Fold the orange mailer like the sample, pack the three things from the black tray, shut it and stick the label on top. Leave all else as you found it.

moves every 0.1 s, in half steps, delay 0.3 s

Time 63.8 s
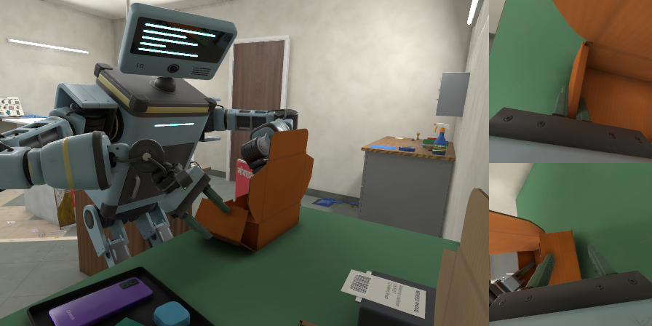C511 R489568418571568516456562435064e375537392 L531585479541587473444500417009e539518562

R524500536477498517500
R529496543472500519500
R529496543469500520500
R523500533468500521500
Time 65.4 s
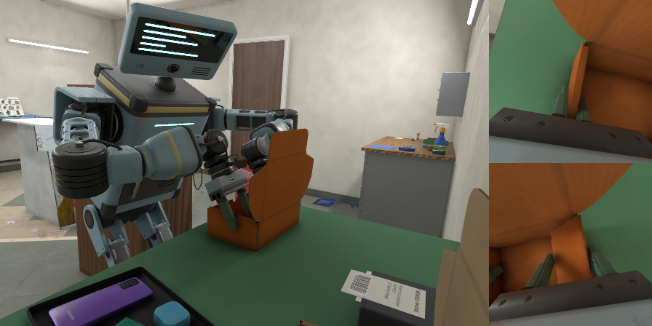C511 R501575436543586475444504417064e419535400 L531585479541587473444500417009e539518562

R495532493498498504500
R498532499
R500528500
R500522500
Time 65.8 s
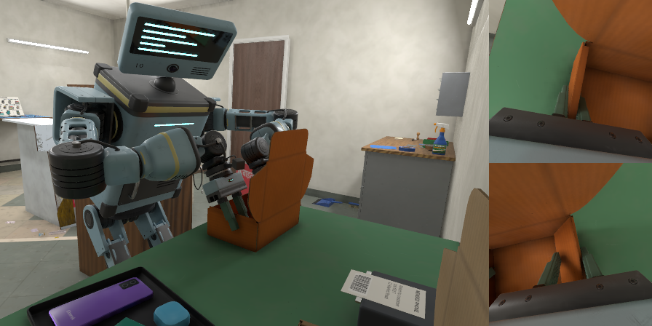C511 R500578434541587472444500417037e418536399 L531585479541587473444500417009e539518562

R500512500
hold
hold
R497502494500500500490
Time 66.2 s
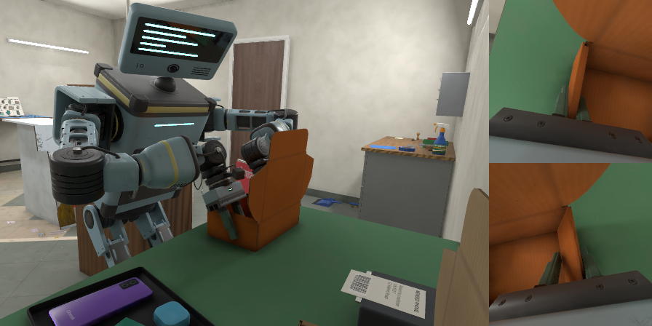C511 R500582434541587472444500417037e417538400 L531585479541587473444500417009e539518562

R495498488500500500490
R492498485498500499463
R492496485
R497496494
hold
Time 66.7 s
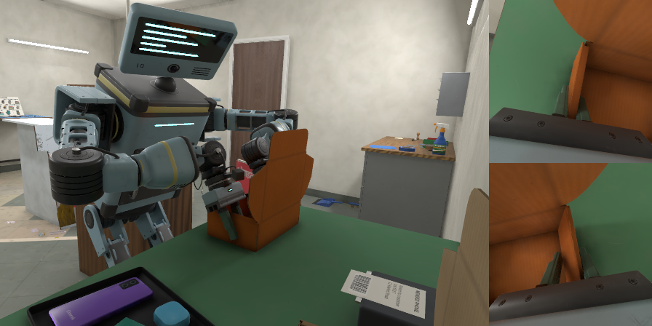C511 R499582433541587472444500417025e416538399 L531585479540587472444500417009e539518562

R500498500
R500498500
hold
R502498501503498499500
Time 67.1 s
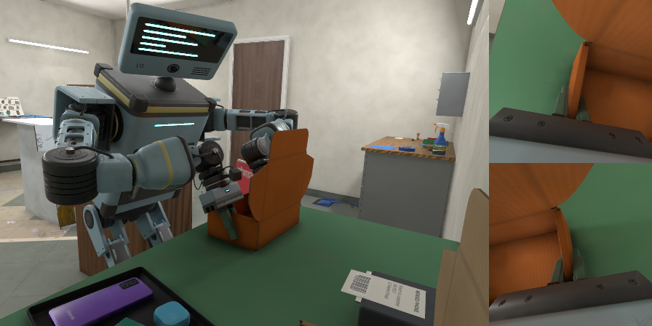C511 R498582431541586471444499417009e415538399 L531585479540587472444500417009e539518562

hold
hold
R500516500503498499507
R500532500e494510499
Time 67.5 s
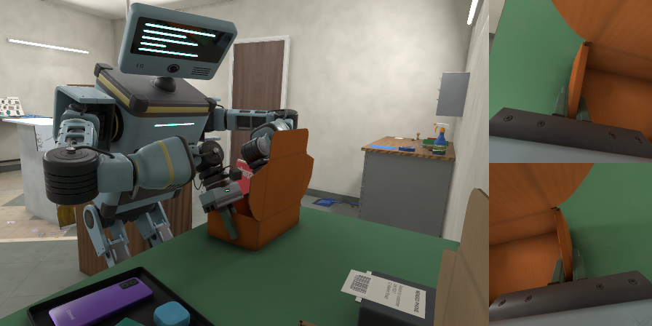C511 R498582431541586471443499418008e415538399 L531585479540587472444500417009e539518562

R499540502502500501507e497512501
R500550500
R502548501
R503540499
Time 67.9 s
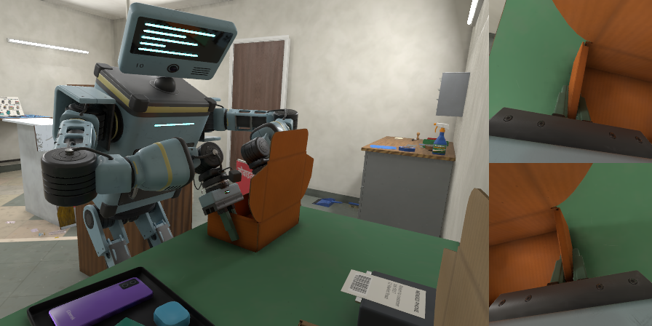C511 R498583431542586471443500418009e415538398 L531585479541587473444500417009e539518562

R503524499497498496500
R503508499
R503504499
hold
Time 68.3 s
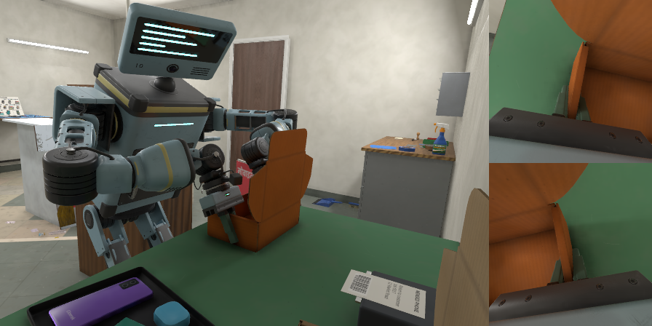C511 R498584431539588473443500418009e415538399 L531585479541587473444500417009e539518562

hold
hold
R503506499499498497516 L500508500499500497517
hold
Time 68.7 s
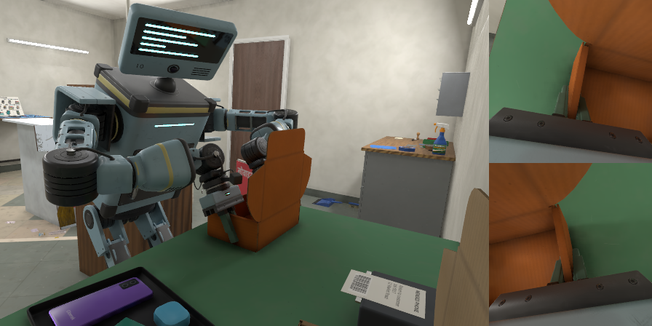C511 R498584431540587472443500418009e415538399 L531585479541587473444500417009e539518562

hold
R501508498
L500516500
R496508498498500499500 L501532498
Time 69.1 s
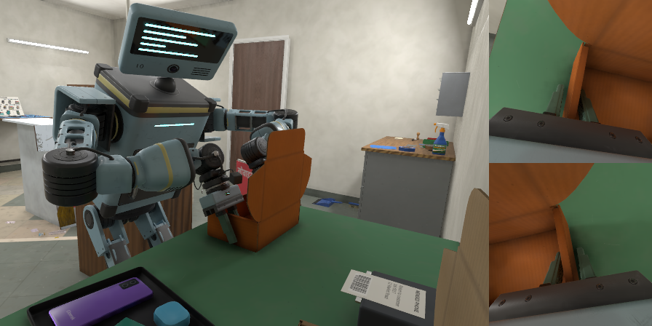C511 R498584431541587473444501417025e415538398 L531585479541587473444500417026e539518562

R496512498 L500538500
R498516499 L500538500
R499524497 L502530501
R499534497 L503516499
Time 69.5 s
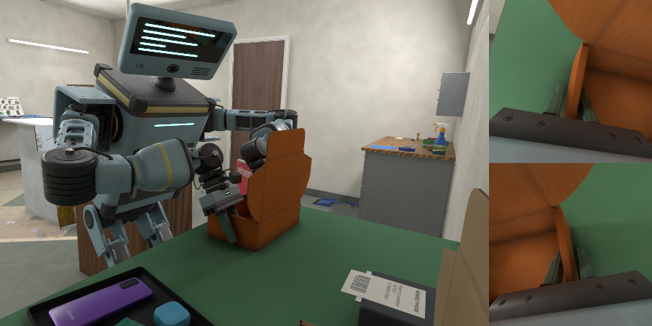C511 R498584431542587473444501417025e414538398 L530585479540587472444499417026e539519562

R497538496 L503508499
R498538495 L504506497
R498528495 L503506499
R499512493
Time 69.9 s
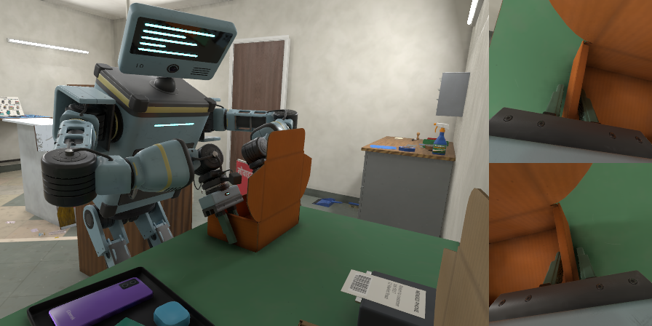C511 R498584432541587474444501417025e414539399 L530585479540588473444500417026e539518562

R499504493 L501508498
hold
hold
hold
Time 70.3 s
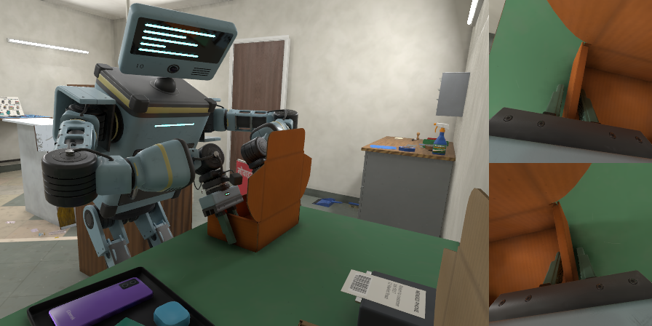C511 R497584431540588474444501417025e414539398 L530585479541587473444500417026e539518562

R499472497500500500500e502478496 L500472500500500500500
R499436497503500504500e507458495 L500436500503500504500
R497416501507500513500 L497418501509500512500
R489424508513500523500 L490424506515500522500
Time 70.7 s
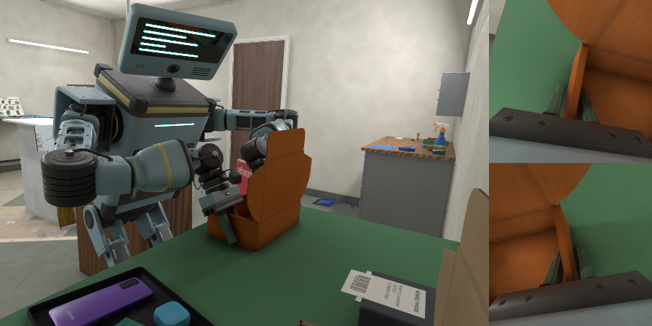C511 R497582431540587473444500417025e414537398 L530583479540587473444500417026e539517562

R478430515518500526500 L477430513517500527500
R471442521516500525500 L469442520516500525500
R478466515510500515500 L476464514510500515500
R493490505
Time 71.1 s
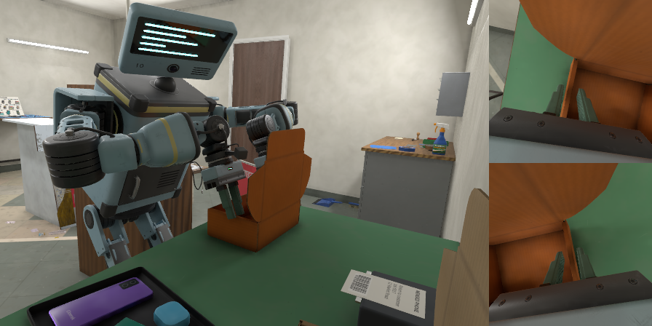C511 R494563433526595483444500417025e418527398 L527564481525595482444500417026e539507563

hold
hold
hold
hold
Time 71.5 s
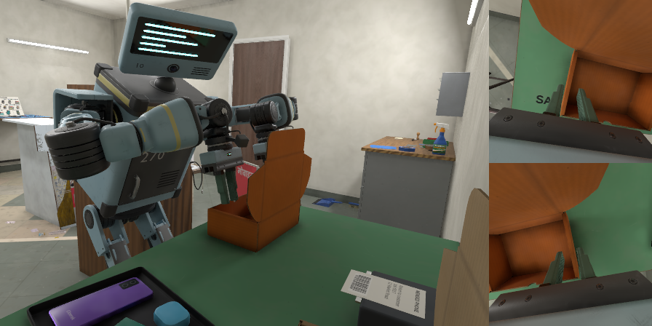C511 R492560435522596486444500417025e419525398 L525561482522597485444500417026e538505563

R500502500
R502504501 L501502503
hold
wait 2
L514500525505500507500
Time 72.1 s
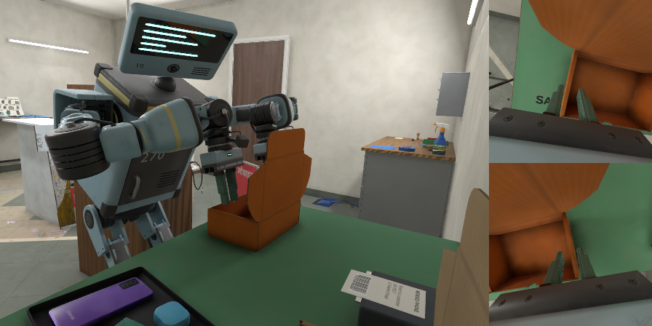C511 R492561435522596486444500417025e419525398 L525561483522597485444500417026e538505563

L528498554512500516500
L536498567514500521500
L535498569514500521500
L533498565513500518500
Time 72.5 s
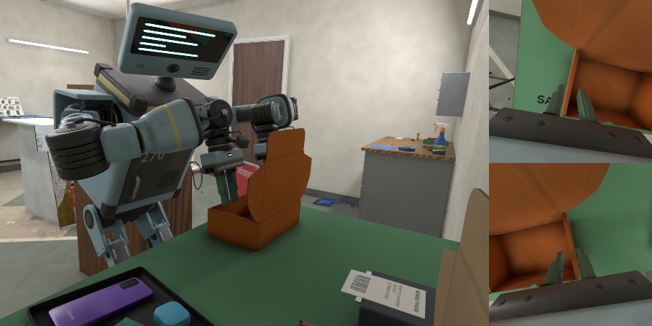C511 R492561435522596486444501417025e419525398 L527561486518598488444500417026e539506568

L530498559511500517500
L518500535508500511500
hold
L500500500
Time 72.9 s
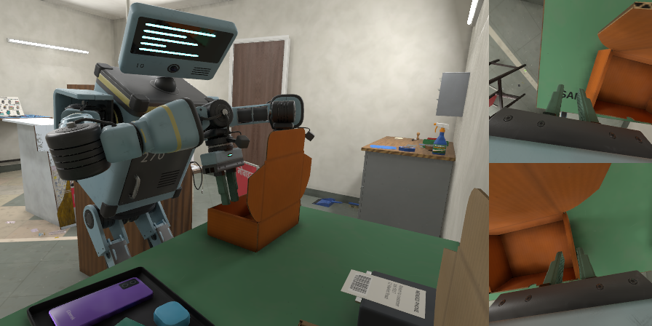C511 R492561435522596486444500417025e419525398 L535560502502600499444500417026e540508580

Le499492502
L500500500
hold
hold
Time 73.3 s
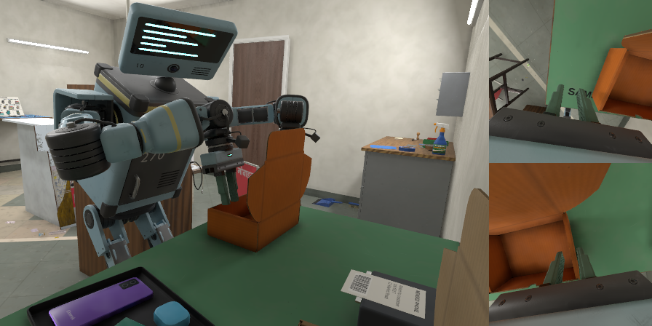C511 R492561435522596486444500417025e419525398 L536560504500600500444500417026e540508581

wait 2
L501498498
hold
L500500500
hold
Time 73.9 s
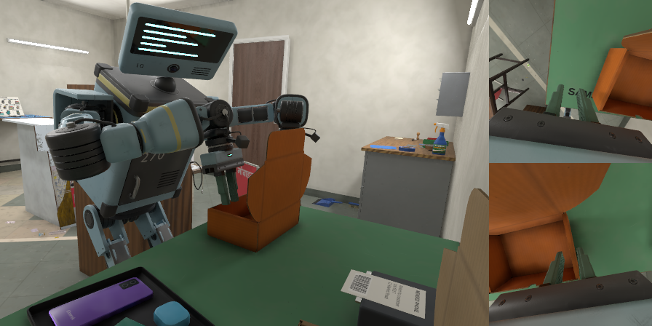C511 R492561435522596486444500417025e419525398 L536560504500600500444500417026e540507580

hold
R480500473500486504540
R460500447499470506540
R451500435501464507540e427492472
R452500438500464509535
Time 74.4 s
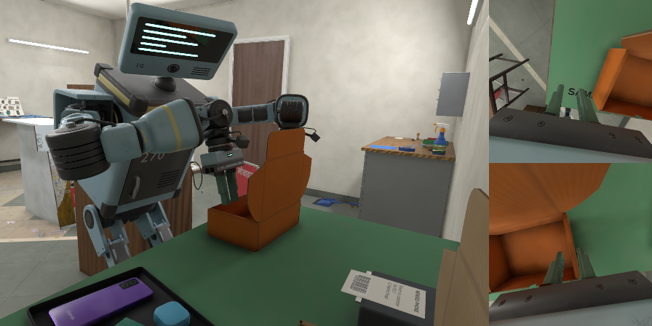C511 R490561431521597487451499413038e417525397 L536560504500600500444500417026e540507580

R454500437498462508500
R456500438499462506500
R454502439501464507500
R453502436498464508500
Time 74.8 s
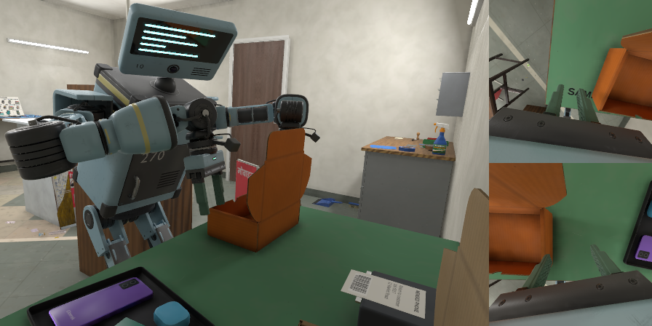C511 R481561419519598491474497404080e401524392 L536560504500600500444500417026e540508580

R454502437498464508500
R455502440498464508500
R455502440498464508500e451490499
R454502439498464508500
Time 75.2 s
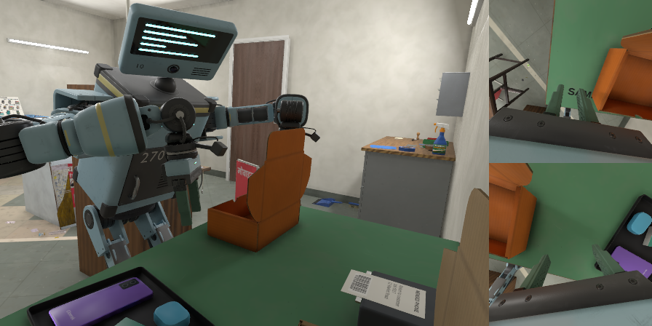C511 R469561403515599496505496400080e388524390 L536560504500600500444500417026e540508580

R454500437501464507500
R454502437500464509500
R454500437498464508500
R454502439498462508500
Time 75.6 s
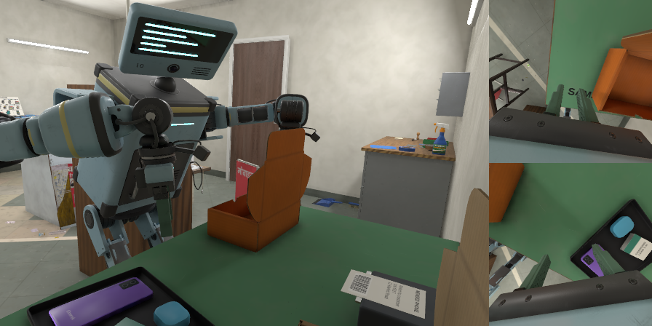C511 R459561390510600499532496405080e379523390 L536560504500600500444500417026e540507580

R454502439499462506500
R454502437499464506500
R454502437498464508500
R458502443498466508500
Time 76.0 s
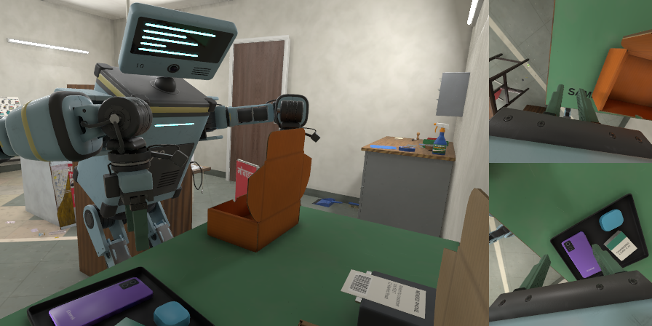C511 R449562376504600501557498418080e373522391 L536560504500600500444500417026e540507580

R473500465500478504500
hold
hold
hold
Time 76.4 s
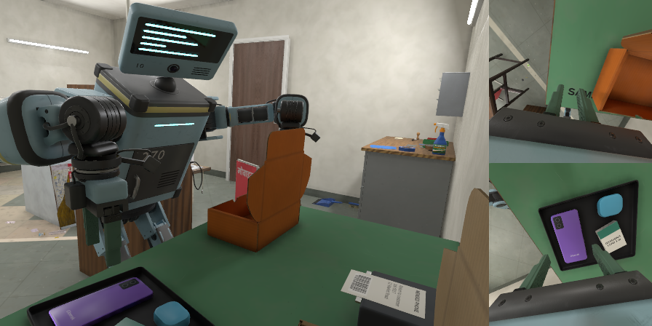C511 R442562366500600501572500430080e370522391 L536560504500600500444500417026e540507580

hold
R503542504e497506501
R505580507500502500500e495516502
R502590505e495520502
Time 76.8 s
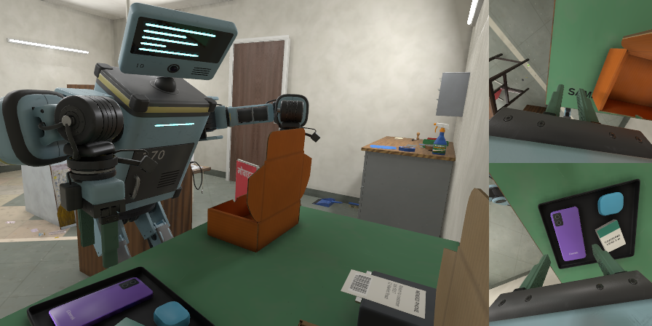C511 R442563366500600501572500431080e370522391 L536560504500600500444500417026e540507580

R501580503
R501562503
R500548500
R500526500 L500500500
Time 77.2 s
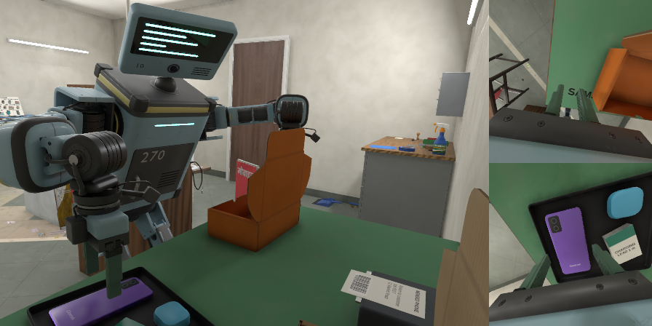C511 R442579367500600501571501430080e369526392 L536560504500600500444500417026e540507580

R500508500
hold
hold
hold
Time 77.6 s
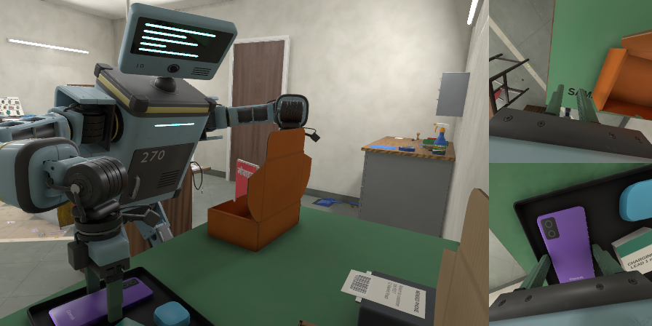C511 R442586367500600501571500430080e369528392 L536560504500600500444500417026e540507580

hold
R500498500
hold
R500498500
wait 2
R500500500500500500492
hold
R500500500500500500492
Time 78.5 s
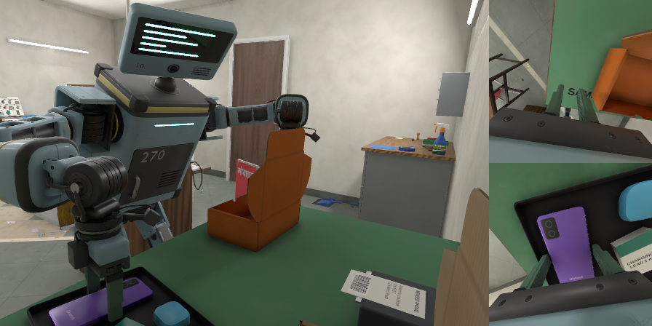C511 R442586367500600501571500430080e369528392 L536560504500600500444500417026e540507580

hold
R500496500
R500472500
R502440501
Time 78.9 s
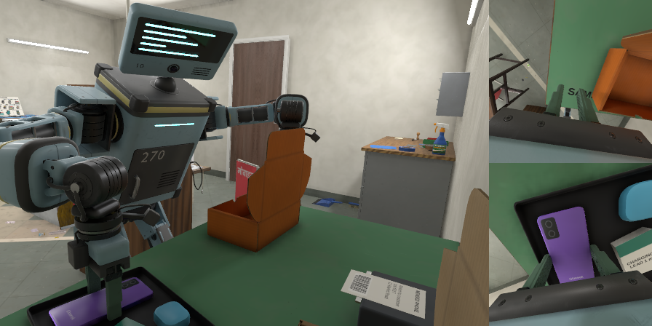C511 R442586367500600501571500430072e369528392 L536560504500600500444500417026e540507580

R504414505
R508404511499498502500
R525412534499496502500
R542434557500496500500e532478495
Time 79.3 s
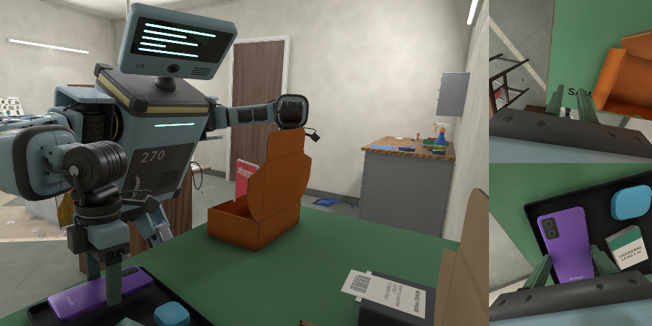C511 R443574368500600501572500430072e369525392 L536560504500600500444500417026e540507580

R556462573500496500500
R562484583500496500500
R564498587500494500500
R564502587
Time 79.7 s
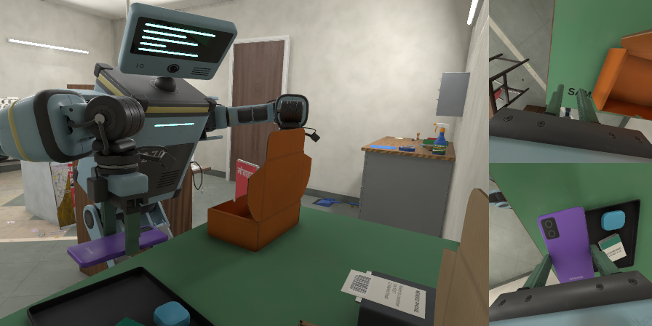C511 R451560379500600500573500432072e376521391 L536560504500600500444500417026e540507580

R563502586503496499500e563500502
R564502587503494499500
R564500587500494500500
R564502589
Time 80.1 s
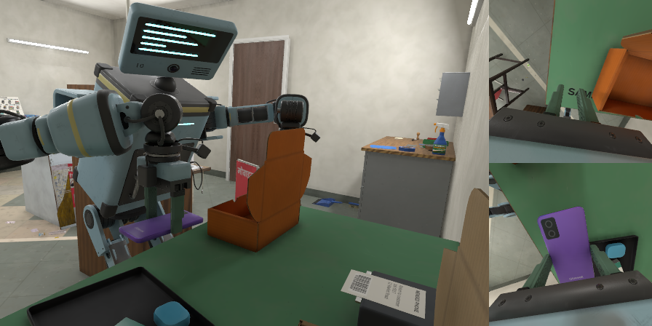C511 R466560400500600500576500435072e390522390 L536560504500600500444500417026e540507580

R564502587500496500500
R563500586e580498525
R563500586501496498500e581494530
R564500584501494498500e581496535
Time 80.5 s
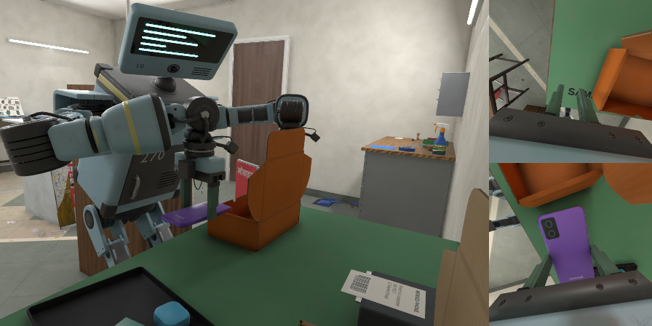C511 R479560417500600500578500437072e408523394 L536560504500600500444500417026e540507580

R564502587500494500500e584498543
R564500587500496500500e583496549
R564500584501496498500
R559502580500496500500
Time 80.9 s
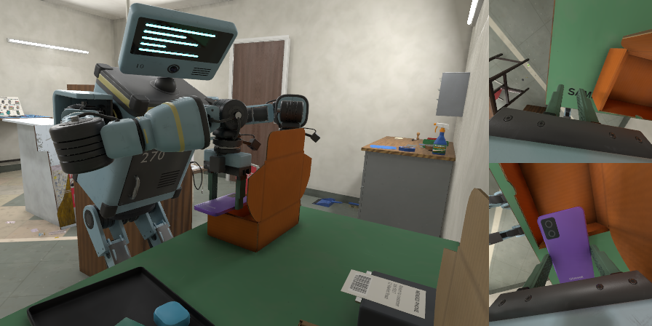C511 R493561436499600500580501440072e426522402 L536560504500600500444500417026e540508580

R554500572500496500500
R545500560
R525500534501498498500
R506498510
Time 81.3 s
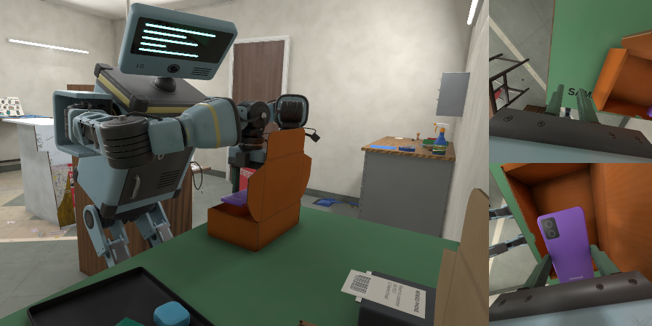C511 R506561454499600500582501443072e442522414 L536560504500600500444500417026e540507580

hold
hold
R500532500
R500566500
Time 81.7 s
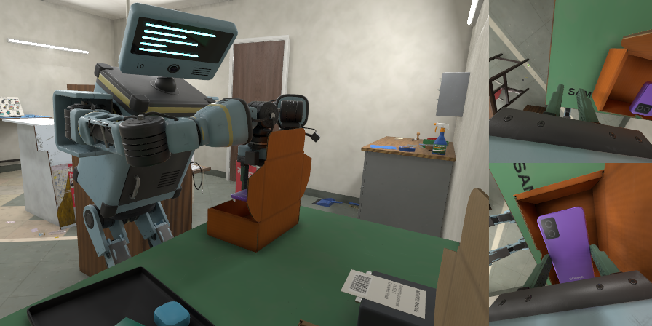C511 R509561458500600501582500443072e445522417 L536560504500600500444500417026e540507580

R500576500e493532496
R500570500
R499560502
R499550502
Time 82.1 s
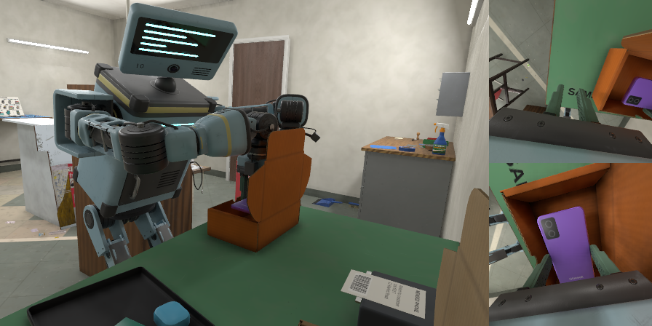C511 R509572458500600501582501443072e444527417 L536560504500600500444500417026e540508580

R500538500
R500528500
R500516500
hold
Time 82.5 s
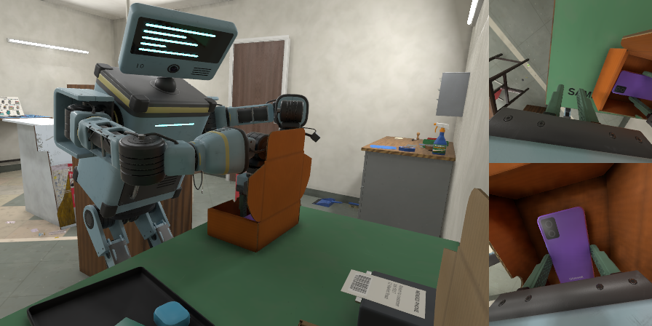C511 R509585458500600501583500444072e444533417 L536560504500600500444500417026e540507580

hold
R500500500500500500511
hold
hold
hold
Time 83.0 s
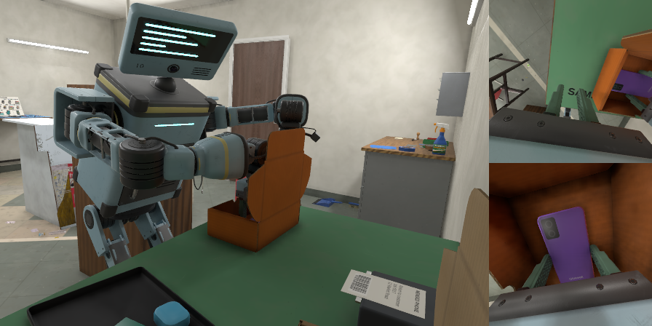C511 R509586458500600501583500443072e443534417 L536560504500600500444500417026e540507580

R500478500
R500438500
R498406499
R497394496
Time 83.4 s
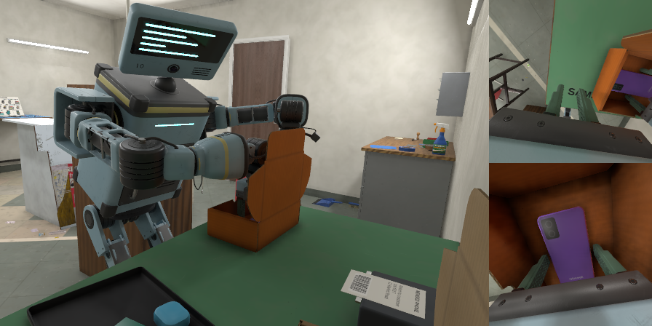C511 R509586458500600501583501444083e444533417 L536560504500600500444500417026e540508580

R483412477e489448483
R462442448500498500500
R444470422500496500500
R436490416500496500500e426486440
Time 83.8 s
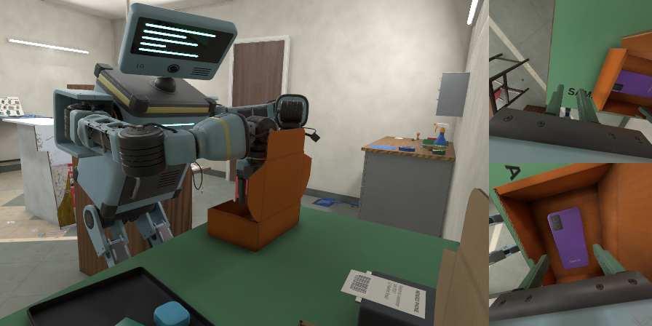C511 R508564456500600500583500444083e443523415 L536560504500600500444500417026e540507580

R435498415499496502500e418478442
R436498416499496502500e417486451
R436498413500496500500e413498455
R436500413500496500500e416502462
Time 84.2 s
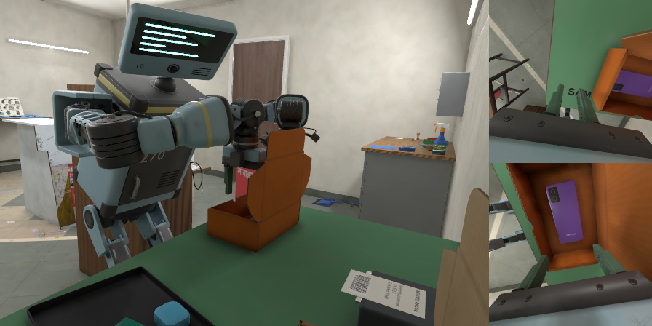C511 R496560441501600500584500446083e427519403 L536560504500600500444500417026e540508580

R436500411e417502469
R441498411499498502500
R446498410500496500500
R449504405500496500500
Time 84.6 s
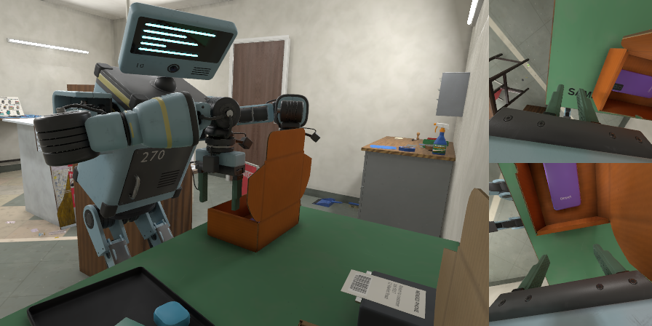C511 R480560419500600500586500448083e408519394 L536560504500600500444500417026e540508580

R457502399499496502500
R463502396499496502500
R471502398e468494496
R476504396500498500500e476492498
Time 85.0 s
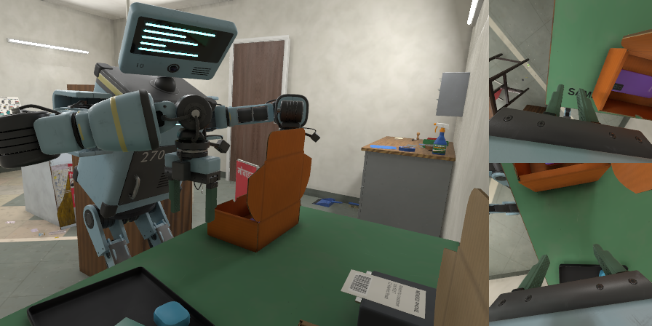C511 R469560398500600500587500451083e394520391 L536560504500600500444500417026e540507580

R480504394498496499500
R483504393
R483504393500496500500
R484504394500496500500
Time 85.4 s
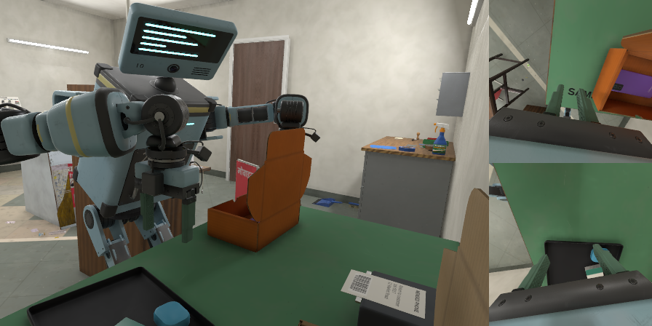C511 R464560378500600501588500453083e389519390 L536560504500600500444500417026e540508580

R486506399497496501500
R489504410
R492502434
R497500471
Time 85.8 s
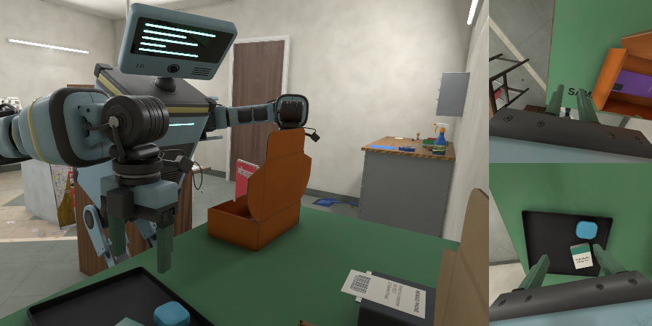C511 R460561355500600501589500455083e394519391 L536560504500600500444500417026e540507580

R501500494
hold
hold
hold
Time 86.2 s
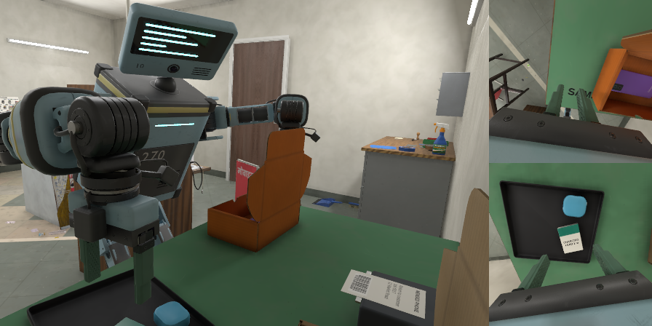C511 R458562344500600501590500456083e399518392 L536560504500600500444500417026e540507580

R502540501500500500486
R500580500e494530499
R500590500e493532501
R500576500e497528501
